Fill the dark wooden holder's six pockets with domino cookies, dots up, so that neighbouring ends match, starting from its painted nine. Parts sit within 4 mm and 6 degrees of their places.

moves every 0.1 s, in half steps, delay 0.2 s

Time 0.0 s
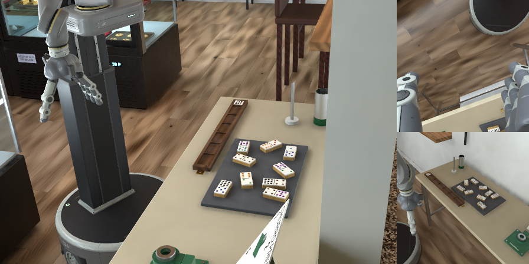C528 R387680639500600500574500567152t500408676i530590678m500590678r470590678e382531697

hold
B504500498
B513500492
B526500484
B539499477
R502502496 B549499471
B556498467
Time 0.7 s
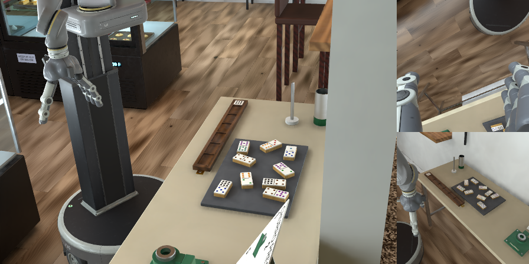C528 R388680634500600500576500565152t500408676i530590678m500590678r470590678e385531693

B561498464
B562498464
B560498465
B556498467
B549499472
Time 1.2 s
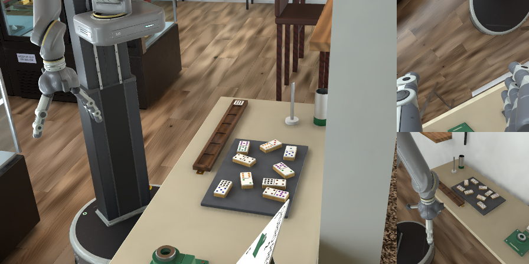C528 R391680609500600500584500554152t500408676i530590678m500590678r470590678e394531670

B539499478
B527499484
R499498504 B514500492
hold
hold
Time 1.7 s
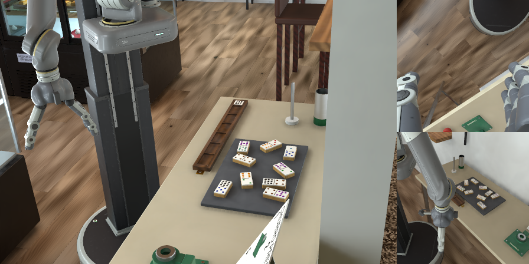C528 R390680592500600500589500546152t500408676i530590678m500590678r470590678e400531650

hold
hold
hold
hold
hold
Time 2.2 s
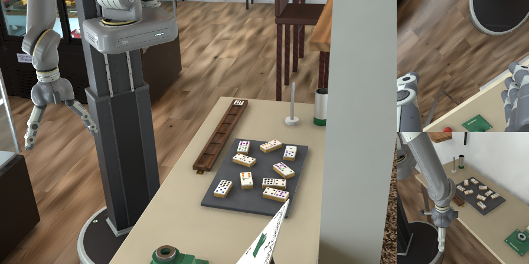C528 R390680592500600500589500546152t500408676i530590678m500590678r470590678e400531650

Ri500503499r500503499
Ri500513494r500513494
Ri500520490r500520490
Ri500527483r500527483
Ri500521485r500521485
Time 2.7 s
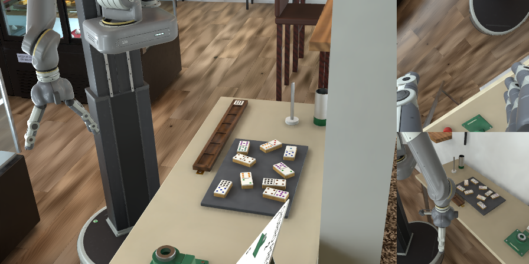C528 R390680593500600500589500546152t500408676i530598675m500590678r470598675e400531650

Ri500513490r500513490
Ri500507494r500507494
hold
Rt500501500m500499500r500501499
R512502501t500509500m500491500
R528506503t500512500m500488500
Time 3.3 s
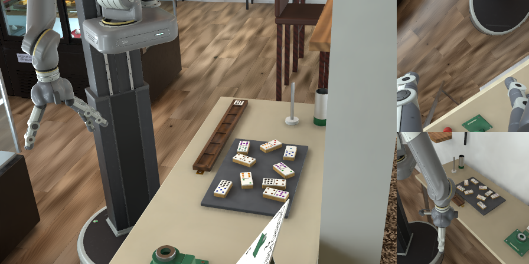C528 R390680593500600500589500546152t500407676i530624657m500590678r470624657e400531650

R555510504500508500500t500511499m500489499
R579514506500520500500t500509499m500490499
R601518507500530500500t500507500m500489500
R613520508500538500500t500507500m500488500
R619522510500542500500t500507500m500488500
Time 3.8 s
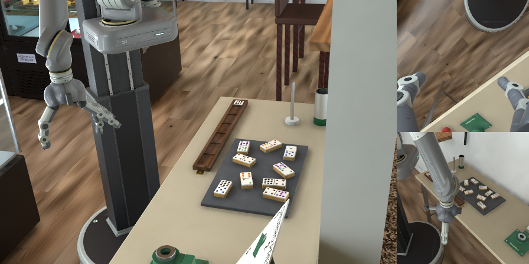C528 R404683594500600500593500537127t500422676i530625657m500573678r470625657e410530647

R620522508500542500500t500507500m500488500
R621522510500542500500t500508500m500488500
R622522508500542500500t500508499m500488500
R620522508500542500500t500509500m500489500
R620522508500542500500t500509500m500495500
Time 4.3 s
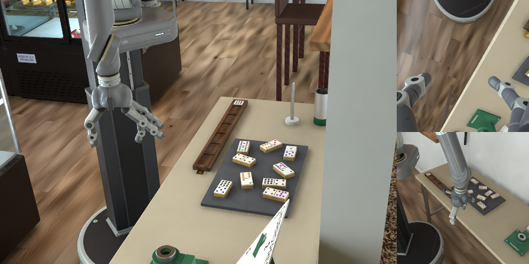C528 R437689596500600500600500497098t500432676i530625657m500554678r470625657e433533641

R619522510500542500500t500510500m500497500
R621522510499542498500t500510500
R621522510499542498500t500510500e594526512
R620522508500542500500t500499500m500497500
R622522508500542500500t500504500i500496503m500488499r500497503
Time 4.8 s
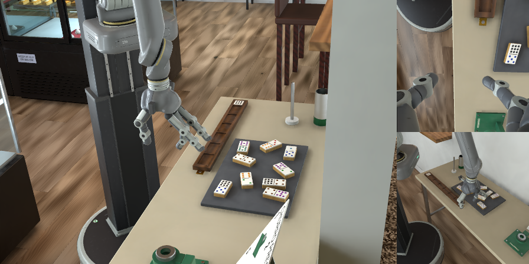C528 R467694598500600500592500461079t500444676i530625657m500547678r470625657e453537641

R621522510498542500500t500504500i500500501m500499500r500500499
R619522510498540500500t500507499i500499501m500495499r500499501
R619522510499540498500t500503500i500502498m500506501r500501499
R613522508499540498500r500504496
R601520507500536500500r500503497
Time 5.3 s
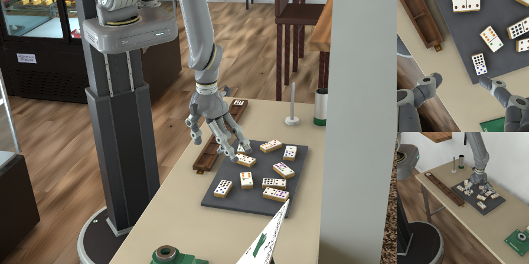C528 R501701601499600500569501427067t500451676i530623658m500541678r470622659e479547648

R581514506500526500500m500502500r500503497
R559510505499512498500
R532506502499504498500r500504496
hold
R500500500
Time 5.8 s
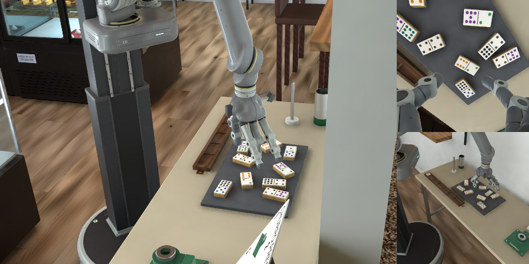C528 R526705603499600500546501411070t500452676i530624657m500546679r470622659e495558654

hold
Rt500499500m500501500
R508504494t500497500m500504500
R520512487
R530520481500486500500t500497500
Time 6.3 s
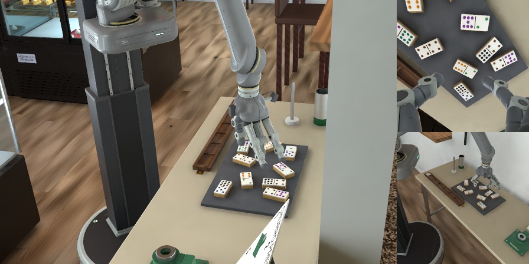C528 R527706603500600500545500411071t500452676i530624657m500546678r470622659e496558655

R539526475500462500500
R544530472500438500500
R547534471500418500500
R544538472499416498500
R537538476499424498500
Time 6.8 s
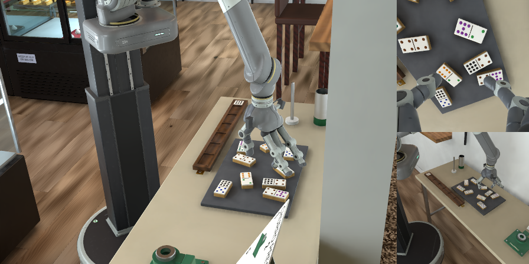C528 R539713596499600501579501439077t500449676i530624657m500549678r470622659e498571647

R525536484499446498500
R512532493500472500500
R504524499500490500500
hold
hold
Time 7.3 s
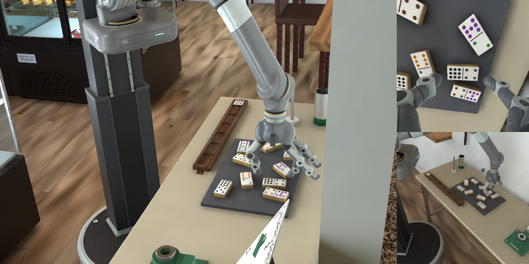C528 R545723592499600501598501478077t500449676i530624657m500549678r470622659e497583642

hold
hold
R500502500
R500506500
R500510500
R500512500
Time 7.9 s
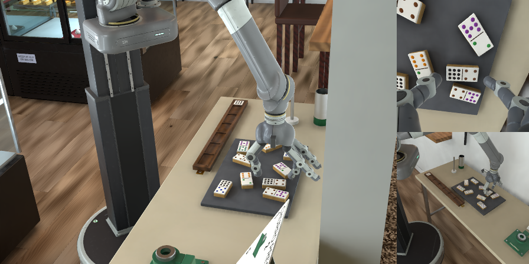C528 R545723592500600500597500478077t500449676i530624657m500549678r470622659e497583642

R500510500
R500510500
R500510500
R500512500
R500510500
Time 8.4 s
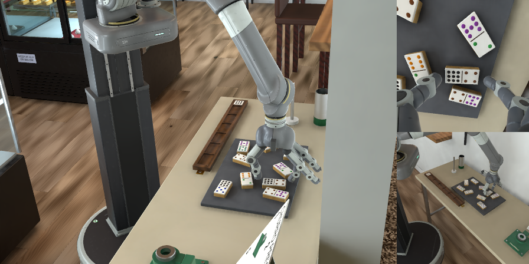C528 R545726592500600500597500477077t500449676i530624657m500549678r470622659e498585641

R498510500
R498508500
Rt500501500m500499500r500503497
R500502500t500505500m500495500
R500502500
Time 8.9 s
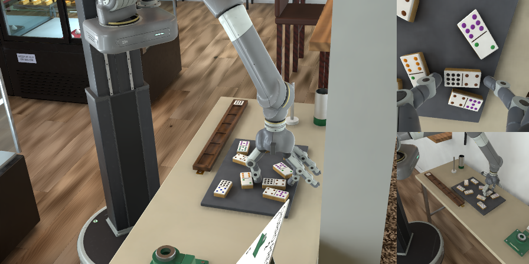C528 R545729592500600500597500477077t500449676i530624657m500549678r470622659e498587641

R500502500t500505500m500495500r500503497
Rt500505500m500495500
Rt500501500m500498500
Rt500504499i500498502m500493498r500502498
Rt500508499i500495504m500487498r500498501
R500488500t500510498i500493506m500485497r500494504
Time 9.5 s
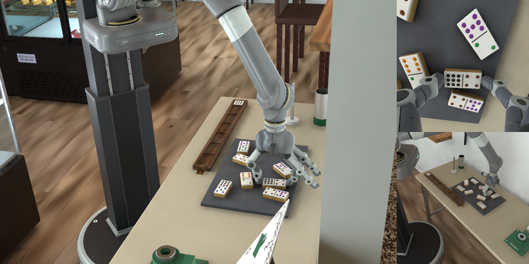C528 R545729592500600500597500477067t500453676i530624657m500544679r470620661e498588641

R500472502t500512498i500492506m500484497r500494505
R498450514500508500500i500492506r500496503
R495434534500518500500i500492506r500498501e502428533
R490434563500528500500i500492505e509418552
R484452595500536500500i500492505
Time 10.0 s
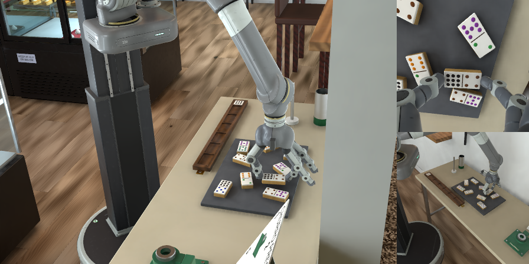C528 R545723593500600500597500475064t500455676i530615664m500542678r470610669e498582642

R483472613500540500500i500492505r500503498
R482486619501542502500i500492504
R482494619501542502500i500492504r500504497
R482498619502540500500i500493504r500503498
R482500619502540500500
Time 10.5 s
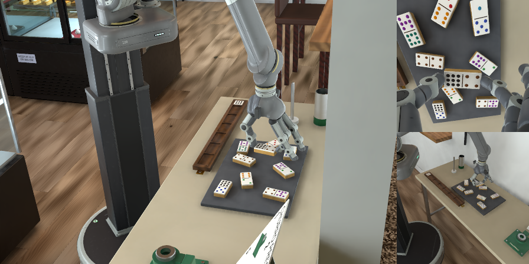C528 R540712622500600499581499441064t500455676i530601672m500542678r470605672e502559663

R482500619501540502500i500496502
R482500619501540502500
R481500621502540500500
R479500621502540500500
R482498619500540502500
